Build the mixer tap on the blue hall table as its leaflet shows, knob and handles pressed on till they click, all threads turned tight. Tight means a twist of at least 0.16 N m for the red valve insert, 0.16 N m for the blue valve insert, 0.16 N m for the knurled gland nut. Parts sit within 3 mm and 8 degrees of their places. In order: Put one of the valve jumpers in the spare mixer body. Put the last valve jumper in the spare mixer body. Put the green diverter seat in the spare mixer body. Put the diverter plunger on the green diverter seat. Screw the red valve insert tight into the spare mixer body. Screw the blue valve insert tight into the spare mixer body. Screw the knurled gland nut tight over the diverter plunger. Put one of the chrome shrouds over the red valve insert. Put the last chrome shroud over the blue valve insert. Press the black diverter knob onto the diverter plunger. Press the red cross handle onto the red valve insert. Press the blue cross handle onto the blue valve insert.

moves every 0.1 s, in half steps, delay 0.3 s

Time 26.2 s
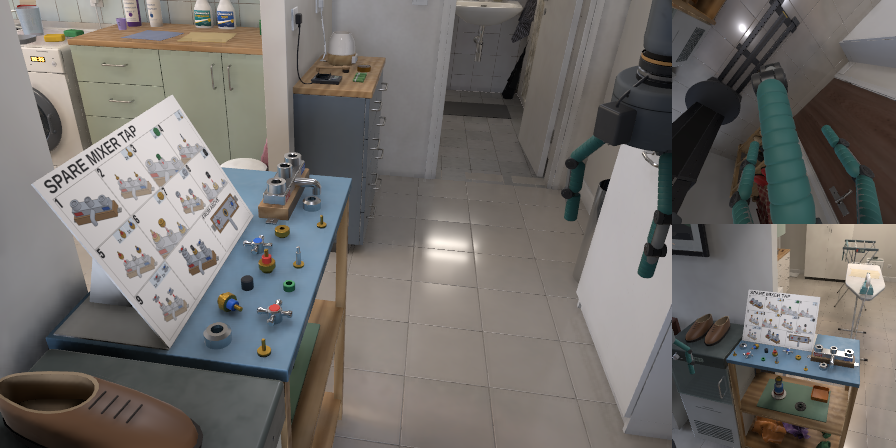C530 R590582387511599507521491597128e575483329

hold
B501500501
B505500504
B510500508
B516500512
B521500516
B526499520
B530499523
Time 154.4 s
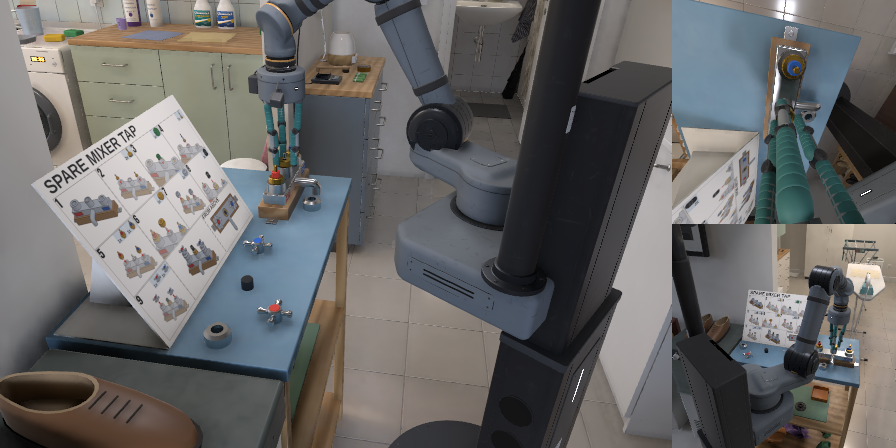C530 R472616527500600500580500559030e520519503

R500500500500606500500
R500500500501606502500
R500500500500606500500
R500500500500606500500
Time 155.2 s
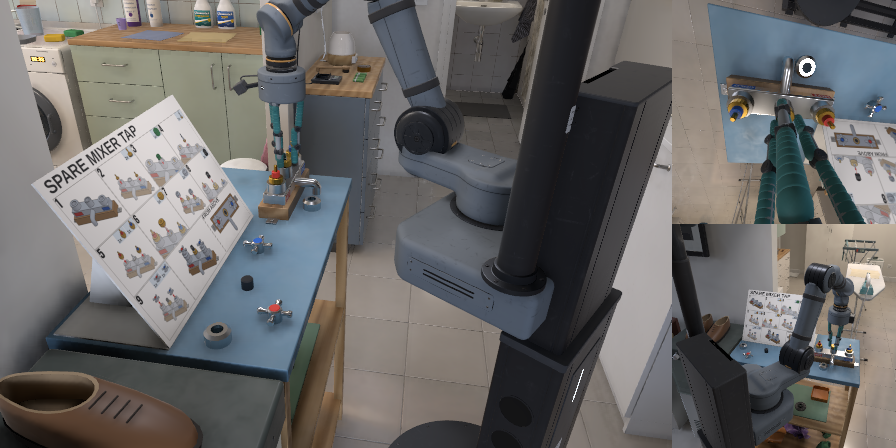C530 R472617527500600500559500419030e518518500

R500500500500606500500e496500495
R500500500500598500510
R500500500500564500507
R500500500500526500500
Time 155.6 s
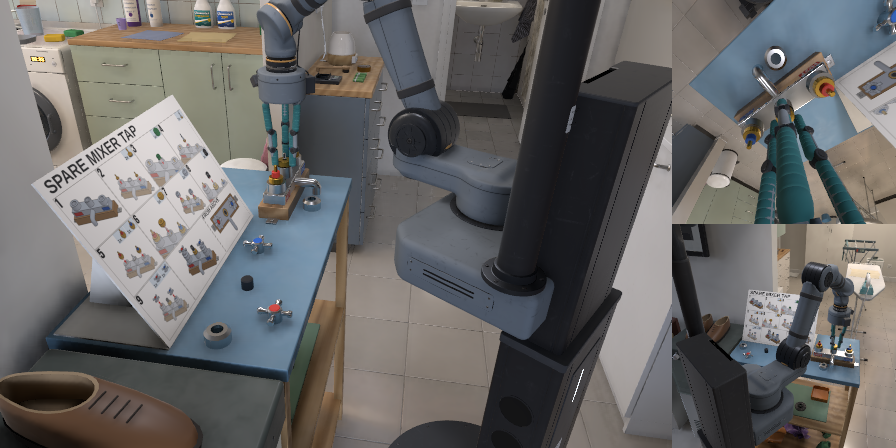C530 R472617527500600500485500401030e516517497

R500500500500506500500
hold
hold
hold
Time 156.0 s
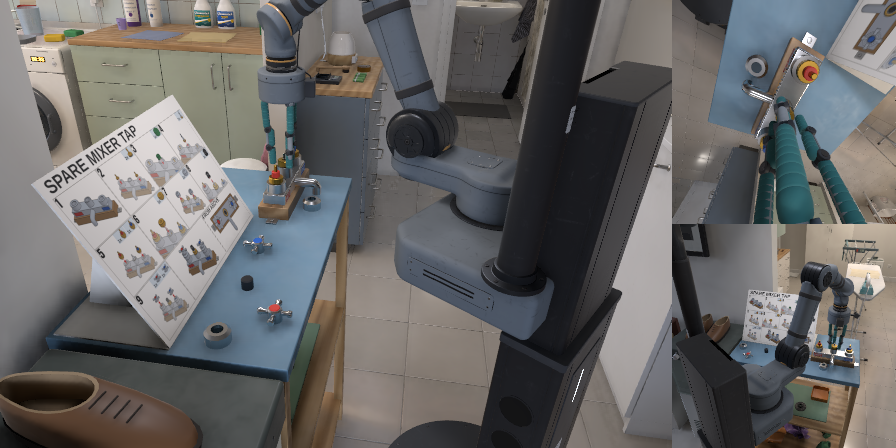C530 R472617527500600500448500414037e516517497

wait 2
R500500500500456500500
R500500500500414500500
R500500500500396500500
R500500500500394500500
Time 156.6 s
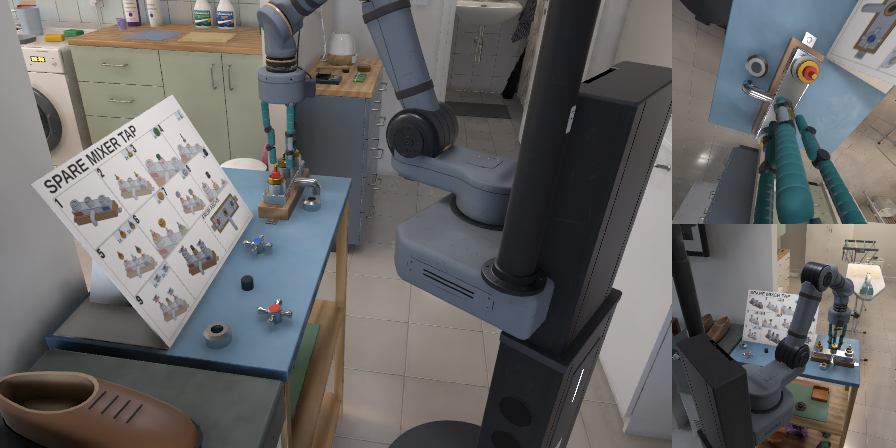C530 R472617527500600500451500413037e516517496

R500500500500394500500
R500500500500394500500
R500500500500394500500
R500500500500396500500
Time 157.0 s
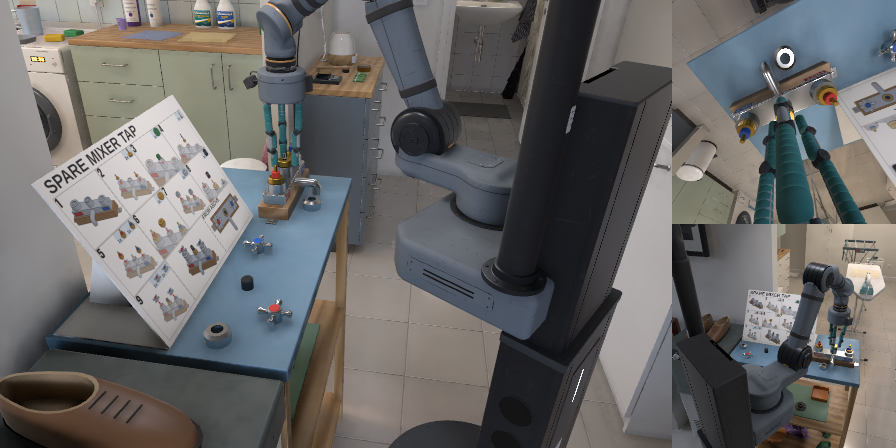C530 R472617527500600500526500403037e517518498

R500500500500396500500
R500502500500394500500
R500502500498394501500
R500500500498396501500
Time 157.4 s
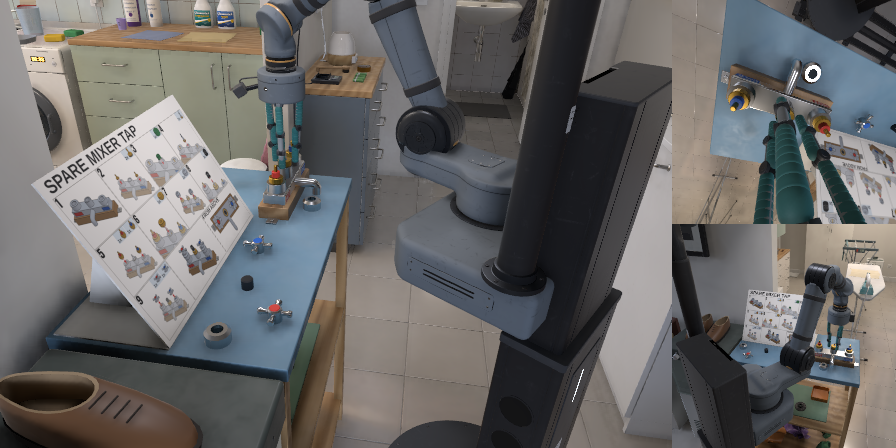C530 R472617527500600501586500450037e518518500

R500498500500396500500
R500500500500394500500
R500500500500394500500
R500500500500396500500
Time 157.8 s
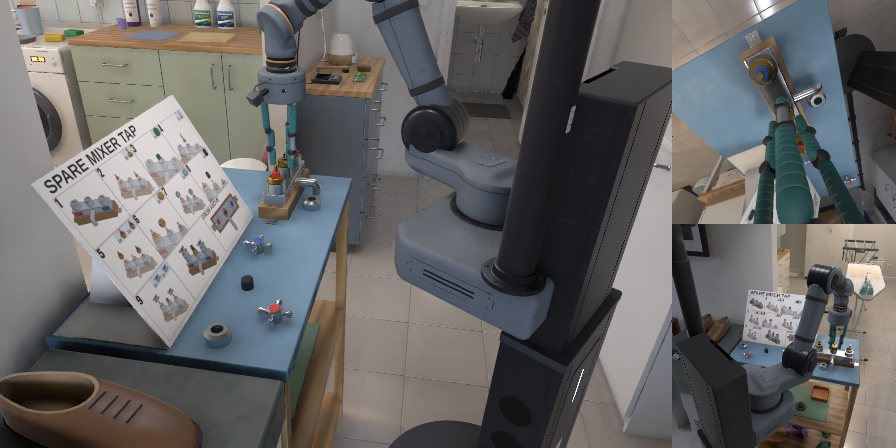C530 R472617527500600500597500526037e519518502

R500500500500394500500
R500500500499394498500
R500500500499394498500
R500500500500396500500
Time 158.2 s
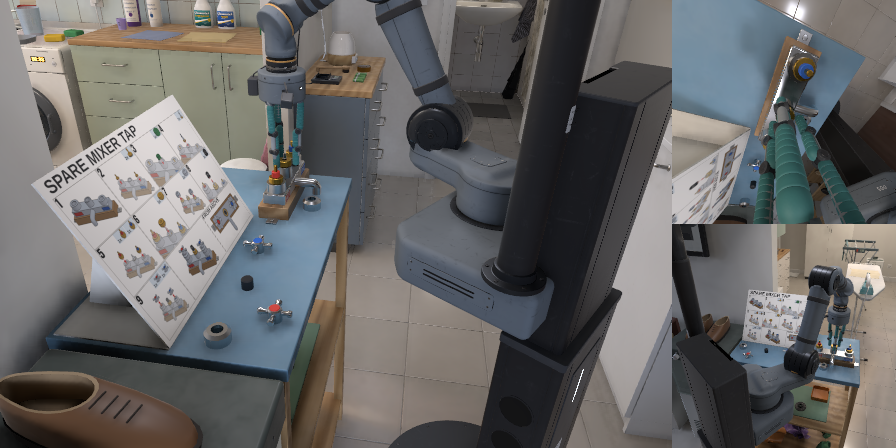C530 R472617527500600500550500586037e520519503

R501500502500396500500
R501500502500394500500
R500500500500394500500
R500500500500402500488
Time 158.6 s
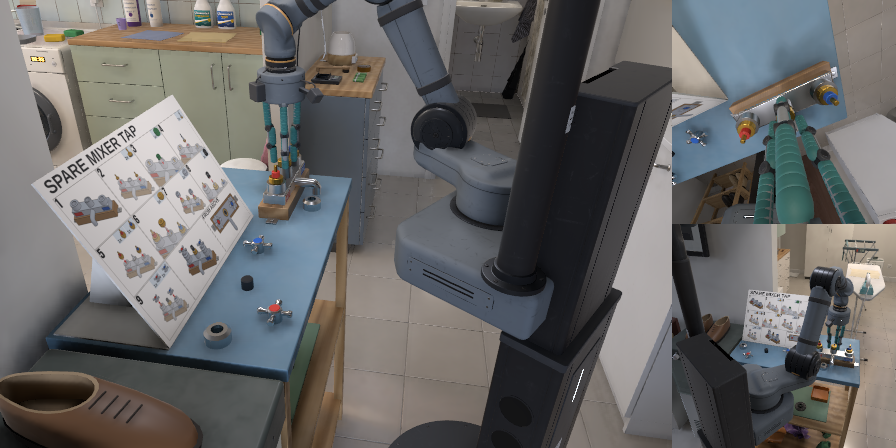C530 R472617527500600500475500597037e521520504

R500500500500436500500
R500500500500480500500
R500500500500538500500
R500500500500582500500
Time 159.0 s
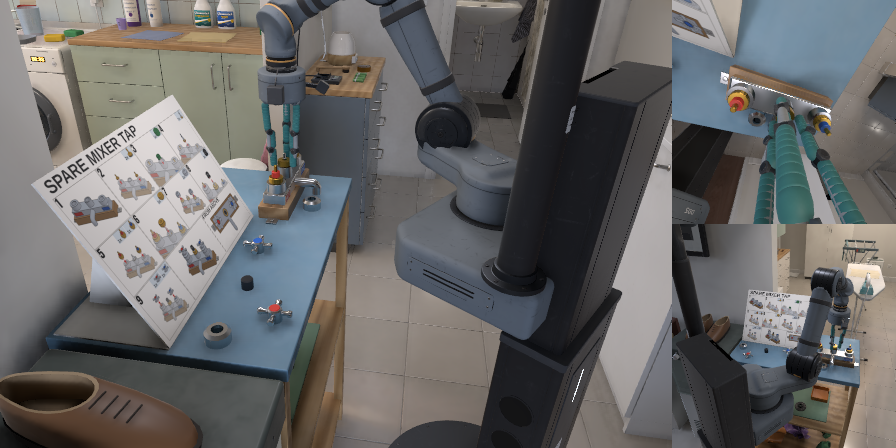C530 R472617527500600500416500555033e522520505

R500500500500602500492
R500500500500606500500
R500500500500606500500e501500502
R500500500500606500500
